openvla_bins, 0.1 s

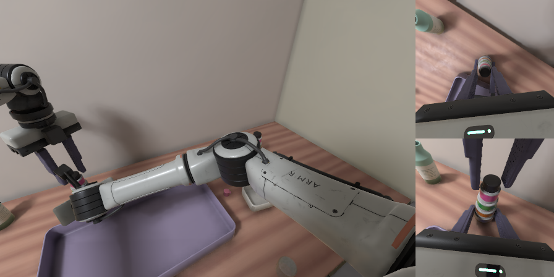R -378 186 544, -58 24 78, 66 -42 62, 56. L -382 99 488, 0 83 56, 42 -51 75, 40. Base. Camera 483, 0 -83 -56

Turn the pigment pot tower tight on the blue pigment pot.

128 128 128 128 128 128 92 128 128 128 128 93 104 81 128 128 128
